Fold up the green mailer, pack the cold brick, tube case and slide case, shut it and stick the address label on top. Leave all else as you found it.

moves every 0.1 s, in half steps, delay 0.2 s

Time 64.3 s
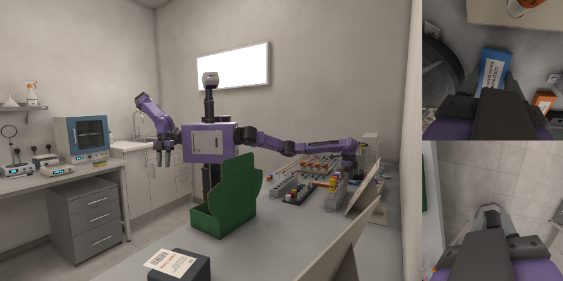C508 R438572531495599484405500531034e398487605 L693615571504600504426505433056e620570613

L500500500500500500494
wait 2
L495462498
L487426495
L461400490e503468527
L435396486500500500500e495466544
L411400484500498500500e491458556
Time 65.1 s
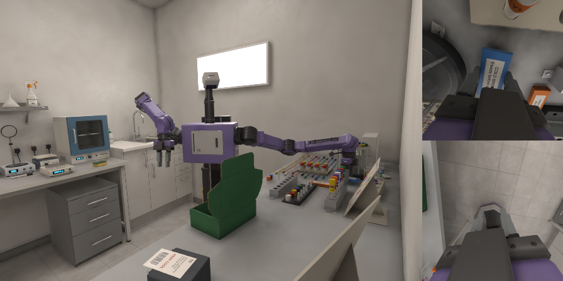C508 R438572531495599484405500531034e398487605 L692609570504600504426505433056e621568614

L397406483e489448561
L390412481499498503500
L385418479500498504500
L380426473
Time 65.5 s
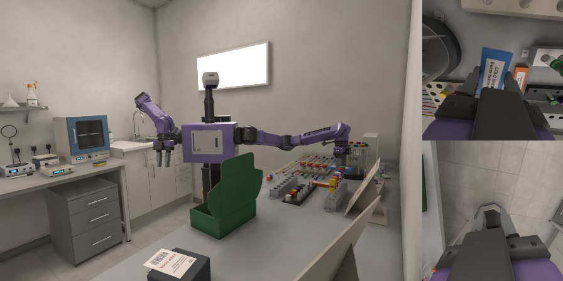C508 R438572531495599484405500531034e398487605 L678592567505600503426506433056e619562622

L375438466500498504500e489432535
L370454459e488444529
L368468456499498503500e493454518
L368482449499498503500e498462505
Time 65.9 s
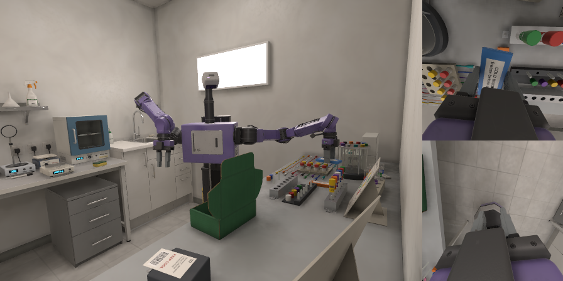C508 R438572531495599484405500531034e398487605 L659581563504600503427505432056e617551630

L367492448e503466492
L366498444499498503500e509468481
L367502443499498503500e513470475
L367502443499496503500e518472466
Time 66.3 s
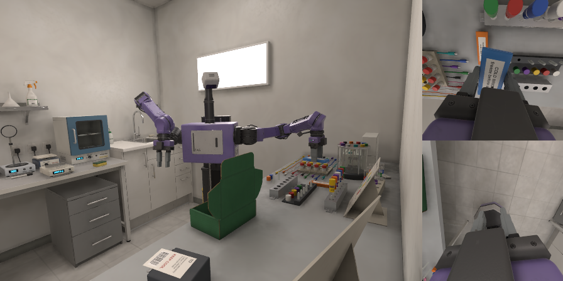C508 R438572531495599484405500531034e398487605 L638578554504600503427504431056e616544632

L367504443
L367502443
L367502443499498503500
L367502441
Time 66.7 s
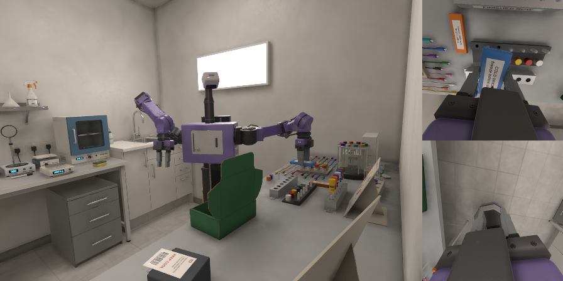C508 R438572531495599484405500531034e398487605 L616578545503600502429504430056e619539627

L365502442497498503500
L367502441
L367502443497498503500
L367502443
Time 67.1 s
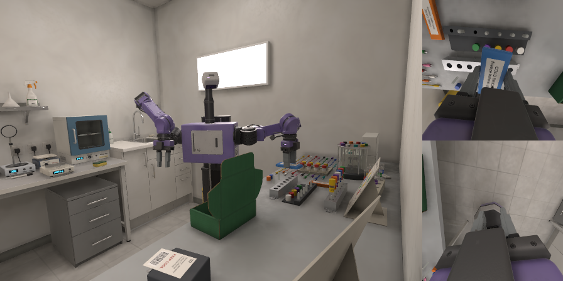C508 R438572531495599484405500531034e398487605 L595578535503600502429504429056e624534613

L367504441499498503500
L365504442499498503500e490546333
L365502442
L367500441497496503500
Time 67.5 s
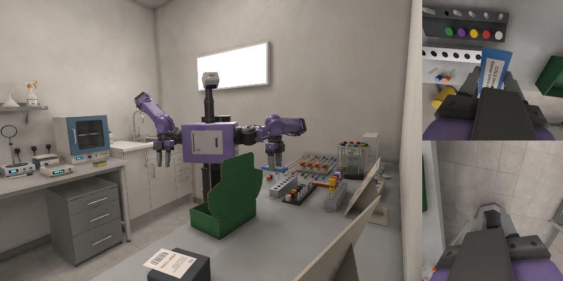C508 R438572531495599484405500531034e398487605 L574579526502600502430503429056e627534591

Re499500498 L367502441e437554340
L366502439e424536352
L369504436e415512365
L376510427498498501500e411500381
